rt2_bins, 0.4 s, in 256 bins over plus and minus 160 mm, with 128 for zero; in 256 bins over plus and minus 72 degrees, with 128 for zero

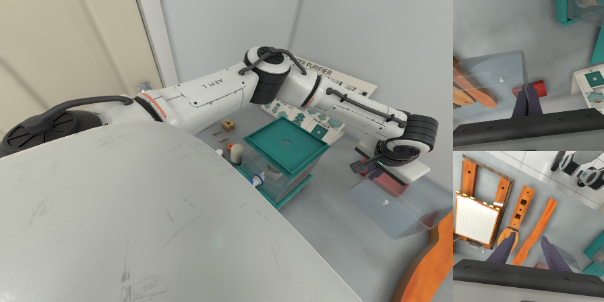R 469 -298 258, 20 6 -98, -28 96 0, 67. L 654 26 132, 49 -7 -87, 17 99 1, 3. Base. Head 54 49. Camera 115 63 570, 38 53 -75, 81 -58 0

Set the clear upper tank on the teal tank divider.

0 128 128 128 128 128 128 121 113 151 199 128 128 128 254 128 128 128 128 128
